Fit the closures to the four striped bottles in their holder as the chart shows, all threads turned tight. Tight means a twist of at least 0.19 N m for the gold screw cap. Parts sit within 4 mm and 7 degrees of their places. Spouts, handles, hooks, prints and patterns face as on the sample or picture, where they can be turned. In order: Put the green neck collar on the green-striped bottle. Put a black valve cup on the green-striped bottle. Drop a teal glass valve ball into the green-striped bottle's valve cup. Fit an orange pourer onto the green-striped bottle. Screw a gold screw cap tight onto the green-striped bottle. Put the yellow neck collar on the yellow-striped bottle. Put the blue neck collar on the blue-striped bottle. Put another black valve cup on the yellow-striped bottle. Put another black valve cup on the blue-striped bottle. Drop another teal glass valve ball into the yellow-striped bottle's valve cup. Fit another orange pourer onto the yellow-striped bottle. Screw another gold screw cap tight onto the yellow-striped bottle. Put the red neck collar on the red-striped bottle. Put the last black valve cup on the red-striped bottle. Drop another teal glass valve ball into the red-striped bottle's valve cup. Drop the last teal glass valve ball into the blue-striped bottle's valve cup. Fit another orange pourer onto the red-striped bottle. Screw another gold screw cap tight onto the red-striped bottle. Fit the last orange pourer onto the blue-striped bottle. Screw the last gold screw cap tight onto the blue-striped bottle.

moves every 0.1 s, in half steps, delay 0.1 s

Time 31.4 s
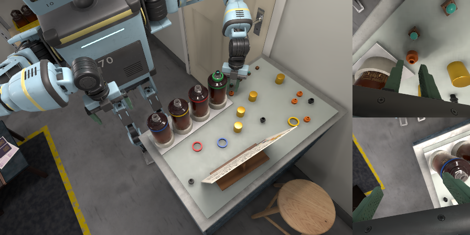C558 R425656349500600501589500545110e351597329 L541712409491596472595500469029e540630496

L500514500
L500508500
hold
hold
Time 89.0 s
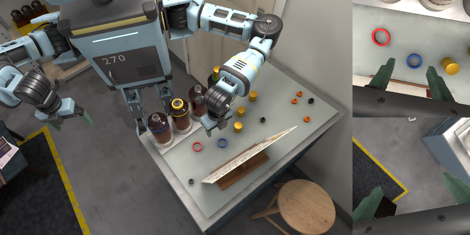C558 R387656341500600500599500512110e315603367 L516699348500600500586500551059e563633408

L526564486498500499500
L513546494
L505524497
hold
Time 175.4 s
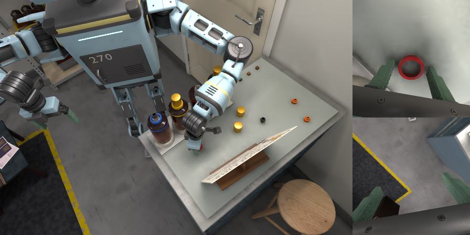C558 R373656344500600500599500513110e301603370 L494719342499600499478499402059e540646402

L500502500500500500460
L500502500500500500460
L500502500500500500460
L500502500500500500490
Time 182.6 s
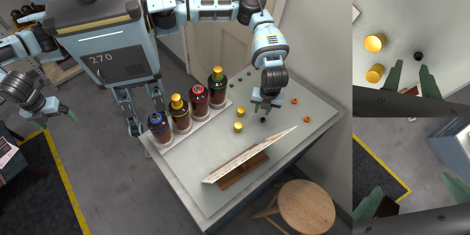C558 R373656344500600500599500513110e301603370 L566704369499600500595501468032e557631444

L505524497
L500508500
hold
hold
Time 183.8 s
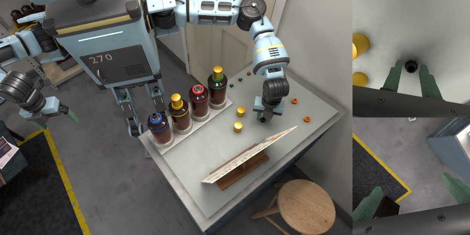C558 R373656344500600500599500513110e301603370 L569716368499600499596500470032e557634440

L500502500500500500468
hold
hold
hold
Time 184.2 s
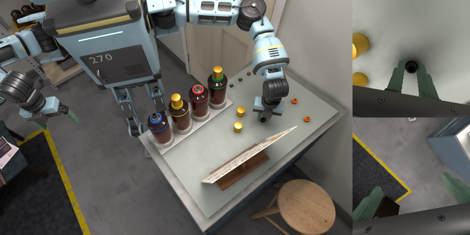C558 R373656344500600500599500513110e301603370 L569716368499600499596500470018e557634440

hold
hold
L493480502
L484456503
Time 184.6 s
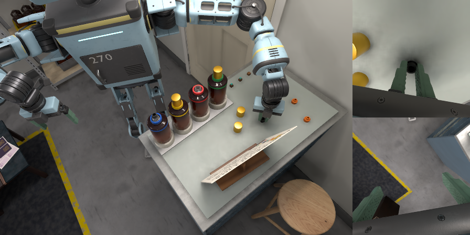C558 R373656344500600500599500513110e301603370 L569716368499600499596500470017e557634440

L466434508
L447422514
L434418516
L427418518
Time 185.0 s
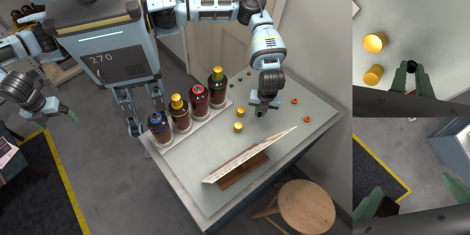C558 R373656344500600500599500513110e301603370 L562703369500600499596500470017e557630445

L425422517
L420424518
L418428519
L418428519
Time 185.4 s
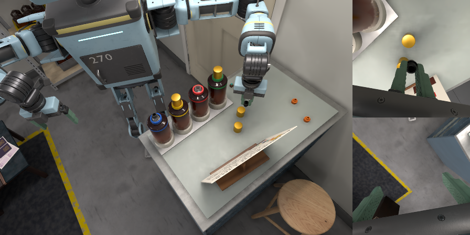C558 R373656344500600500599500513110e301603370 L546686373500600499595499470017e558627451

L418428519
L416428518
L413432519
L411438519
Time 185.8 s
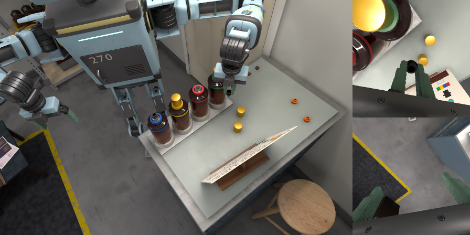C558 R373656344500600500599500513110e301603370 L528670378500600499596499470017e558626449

L404456521e498490455
L404478521e496490450
L420492518e494492454
L441498514
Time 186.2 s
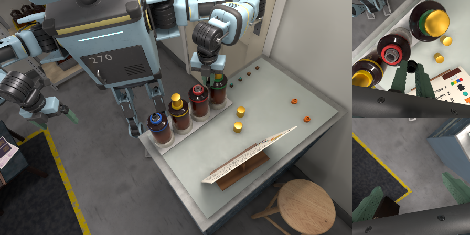C558 R373656344500600501599500513110e301603369 L511661382500600499595499470017e557624441

L468500506
hold
L500500500
hold
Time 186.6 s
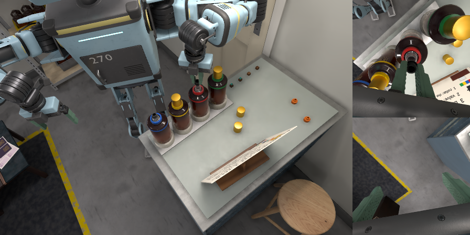C558 R373656344500600500599500513110e301603369 L500661384500600499595500470017e556623435

L500502500
L500508500
L500514500
L500514500
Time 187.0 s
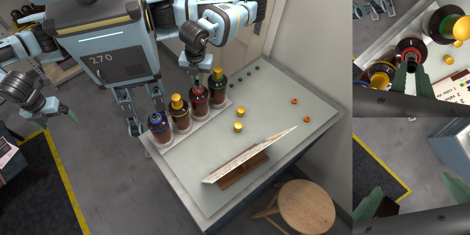C558 R373656344500600500599500513110e301603369 L501661384500600499595500470017e556624436

L500512500
L500510500
L500508500
hold
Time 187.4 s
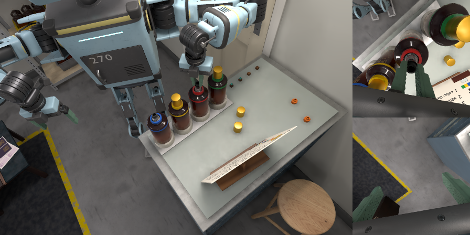C558 R373656344500600500599500513110e301603369 L501664384500600499595500470017e557624436

L500502500
hold
hold
L500512500
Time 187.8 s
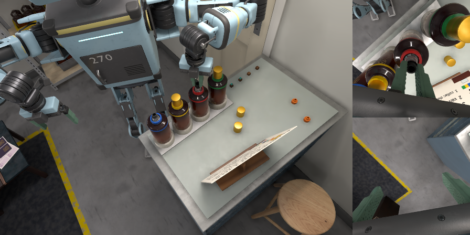C558 R373656344500600500599500513110e301603369 L501665384500600499595500470017e557625436

L500522500
L500530500
L500532500
L500534500
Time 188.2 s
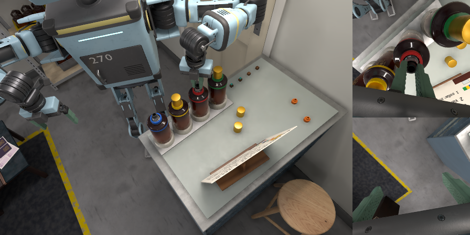C558 R373656344500600500599500513110e301603370 L500667384500600499595500470017e557625437

hold
L500520500
L500506500
L500502500
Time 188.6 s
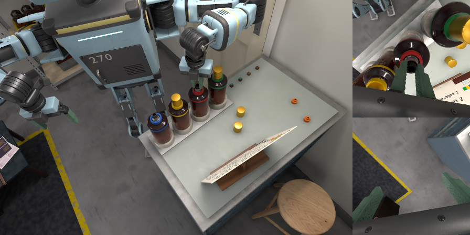C558 R373657344500600501599500513110e301603369 L500667384500600499596500470017e557625437

hold
hold
hold
L500500500501500498512
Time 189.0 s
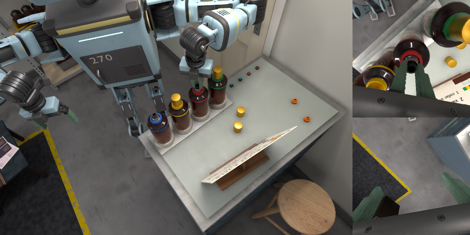C558 R373656344500600500599500513110e301603369 L500667384500600499595500470017e557625437

hold
L500500500500500500500
L500498500
L500486500
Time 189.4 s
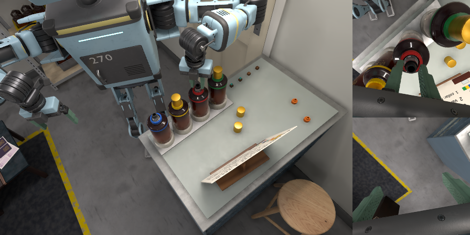C558 R373656344500600500599500513110e301603369 L500667384501600499595499470029e557625436

L504474499500500500497
L527472496
L554476495
L581488498
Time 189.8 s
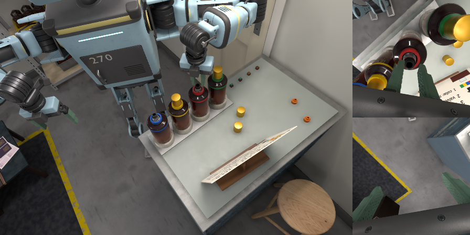C558 R373656344500600500599500513110e301603369 L503663384500600499595499470026e557624437

L597504501
L598522510
L594536517
L588546527
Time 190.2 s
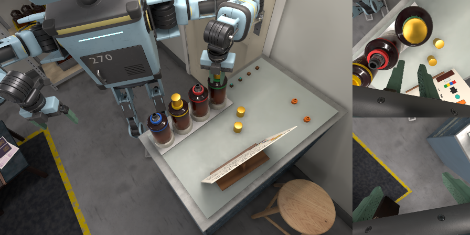C558 R373656344500600500599500513110e301603369 L522663384500600499595500470026e558625451

L581552536
L573556546
L564560553e483500570
L555562563
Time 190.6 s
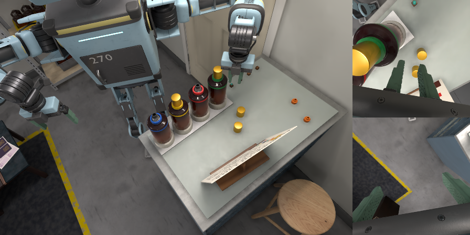C558 R373656344500600500599500513110e301603369 L540674392500600499595500470026e555624468

L547562568
L538562574
L530562575
L522562579e468494563
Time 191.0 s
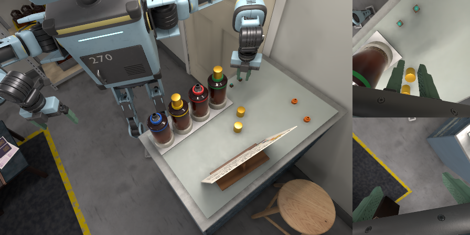C558 R373656344500600500599500513110e301603370 L550688406500600499595500470026e550623483

L518562580e468496559
L512564576e469494549
L506566570e475492536
L502556549e485496520
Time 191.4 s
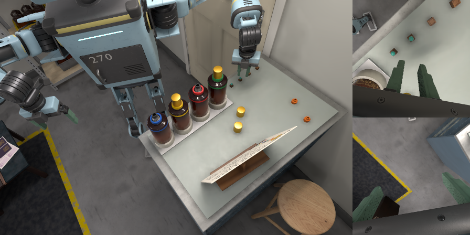C558 R373656344500600500599500513110e301603370 L554702423500600499595499470026e543621496

L501542528e496500507
L500526513e501502498
Le501502498
hold
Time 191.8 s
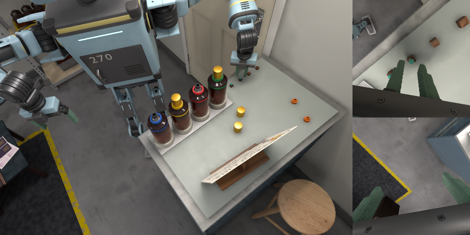C558 R373656344500600500599500513110e301603370 L555711430500600499595499470026e541621498

hold
L502508501
L502518501
L502524501
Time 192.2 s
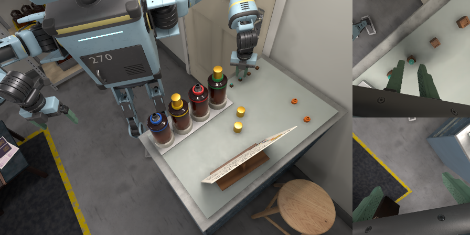C558 R373656344500600500599500513110e301603370 L555712430500600499596499470026e542621498

L500524500
L500516500
L500508500
L500504500
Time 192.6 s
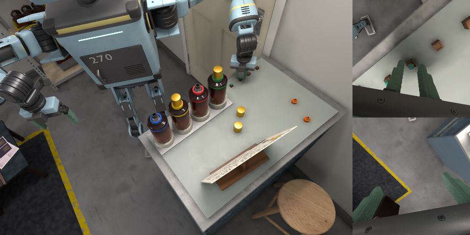C558 R373656344500600500599500513110e301603370 L555716430500600499596499470026e543621496

hold
hold
L500500500500500500483
hold
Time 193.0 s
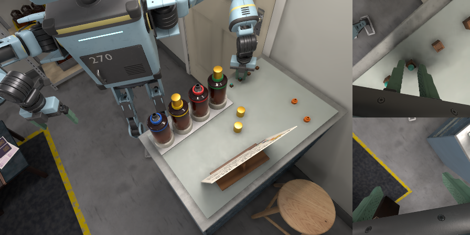C558 R373656344500600500599500513110e301603370 L555717430500600499596499470026e543622496

hold
hold
hold
hold
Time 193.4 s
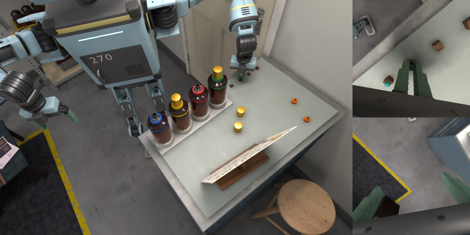C558 R373656344500600500599500513110e301603370 L555717430500600499596499470010e543622496

L497478497
L492454493e489496515
L482430485e485494518
L473412478e489492515
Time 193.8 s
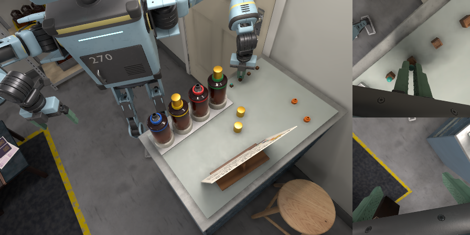C558 R373656344500600500599500513110e301603370 L554712429500600499596499470010e542621497

L465402471e494492506
L461402466e501496498
L457406464e508500488
L456406462e515502480
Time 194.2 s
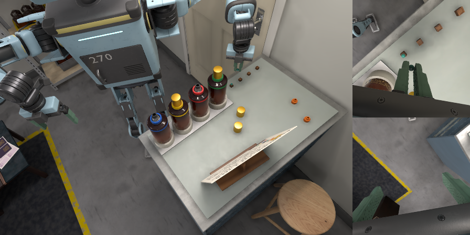C558 R373656344500600501599500513110e301603370 L547692424501600499595499470010e540619499

L456408462e522502467
L453408459e529504453
L448412453e536506443
L443416449e543508424
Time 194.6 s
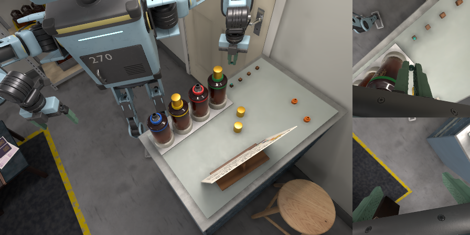C558 R373656344500600501599500513110e301603370 L538672416501600499596499470010e545620493

L436430445
L428448438
L422478432
L417504428
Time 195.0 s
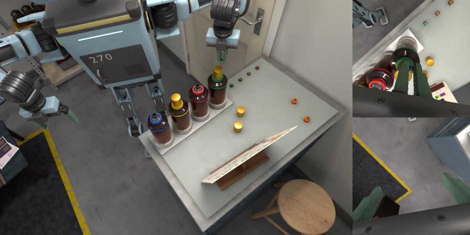C558 R373656344500600500599500513110e301603370 L524657405501600499595499470010e554621474

L419518428
L421524433
L436522447
L454516461
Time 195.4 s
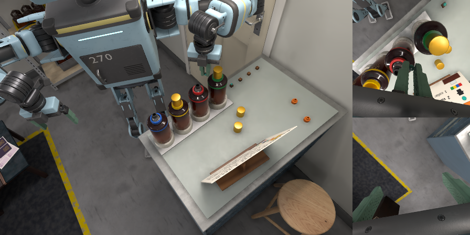C558 R373656344500600500599500513110e301603370 L507659390501600499596499470010e557625444

L475508479
L492504493
hold
hold
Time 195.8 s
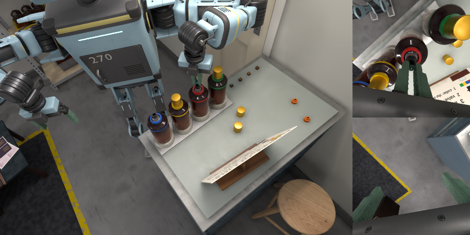C558 R373656344500600500599500513110e301603370 L500661384500600499596499471010e556627434

hold
hold
L499508502
L499514502
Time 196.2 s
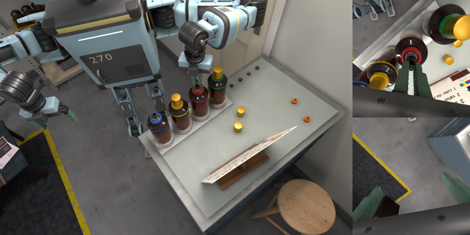C558 R373656344500600500599500513110e301603370 L500661384500600499596500470010e556627434

L502516501
L502512501500500500513
L500508500
hold
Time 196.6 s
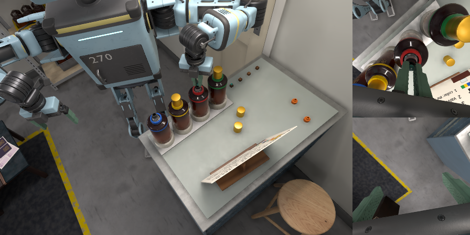C558 R373656344500600500599500513110e301603370 L501664384500600499596500470011e556628435

hold
L500500500
hold
hold
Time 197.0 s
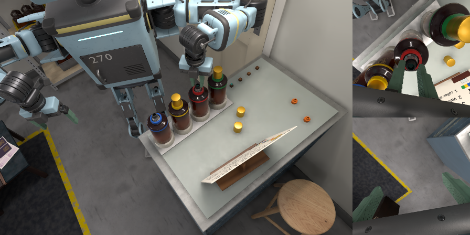C558 R373656344500600500599500513110e301603370 L501665384500600499596499470023e556628435

L500494500
L501486503500500500503
L515468513
L531454527
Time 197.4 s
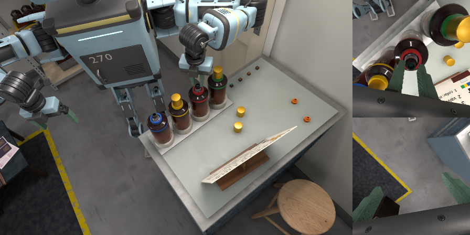C558 R373656344500600500599500513110e301603370 L501664385500600499596499470026e556628435

L554458548
L573474567
L582492576
L583506574e477486644
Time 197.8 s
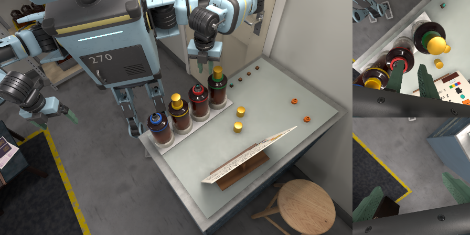C558 R373656344500600501599500513110e301603370 L509656392500600499596499470026e557623453

L578524570e466492634
L574542567e456494624
L566560560
L557578551
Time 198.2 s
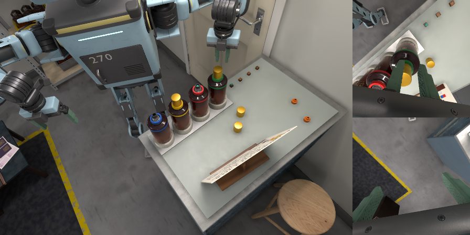C558 R373656344500600500599500513110e301602370 L529660409500600499596500470026e550621483

L545588541
L536596531e476498534
L528604524e488502517
L521606518500500500500e499502502
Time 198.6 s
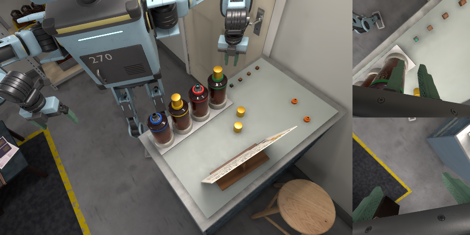C558 R373656344500600500599500513110e301603370 L539679419500600499596500470026e543619496

L515606513e508504488
L509604510e515508475
L505586504e517508474
L502562501e514508477
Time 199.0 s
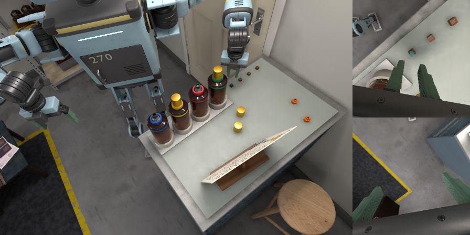C558 R373656344500600501599500513110e301603370 L543703422500600500595500470026e544620494

L500532500
L499512502
hold
L500498500
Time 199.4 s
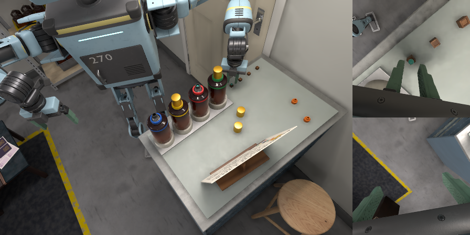C558 R373656344500600500599500513110e301603370 L543711422500600499596500470026e546621491

L500500500
L500508500
L500518500
L500522500
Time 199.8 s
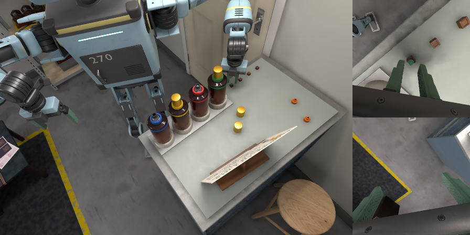C558 R373656344500600500599500513110e301603370 L543712422500600499596500470026e546621491

L499522502
L500516500
L500510500
hold
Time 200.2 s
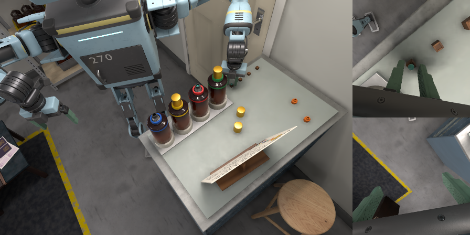C558 R373656344500600500599500513110e301603370 L543716422500600499596500470026e548621489

hold
L500500500500500500482
hold
hold
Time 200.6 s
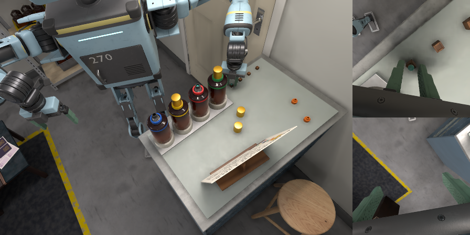C558 R373656344500600500599500513110e301603370 L543717422500600499596500470024e548621488

hold
hold
hold
L500472500
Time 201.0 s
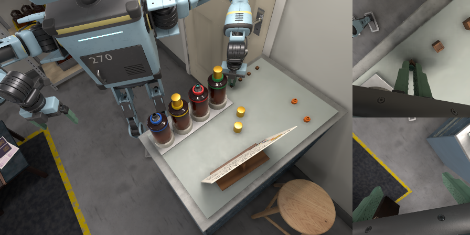C558 R373656344500600500599500513110e301603370 L543717422500600499596500470010e548621488

L498440499e483494526
L496414499e477492537
L495400496e478492535
L492392493e483492526
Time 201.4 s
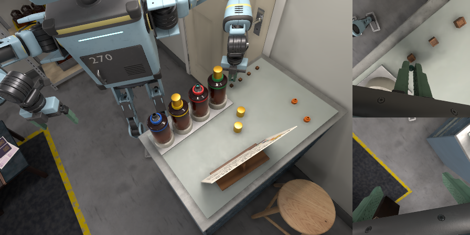C558 R373656344500600500599500513110e301603369 L543708422500600499596500470010e545620493

L487394489e490496511
L480396485e497500501
L475396479e508502490
L467400472e520504473
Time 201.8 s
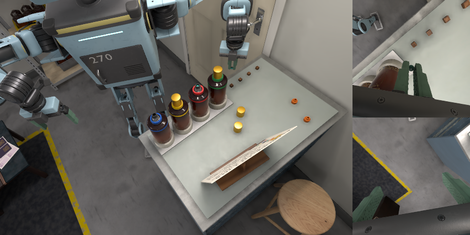C558 R373656344500600501599500513110e301603369 L540683420500600499596499470010e542619497

L458408467e530504453
L447420457e540506431
L436432447e546508406
L426454439
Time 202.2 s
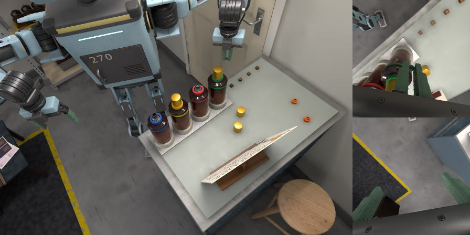C558 R373656344500600500599500513110e301603370 L531662413501600499596499470010e548620488

L419472433
L416488430
L414496429
L414500431
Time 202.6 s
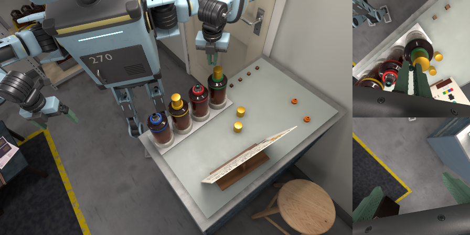C558 R373656344500600500599500513110e301603370 L514655400500600499595499470010e557622461

L414500431
L415500432e474512356
L414500431e463504365
L414502431e456488380
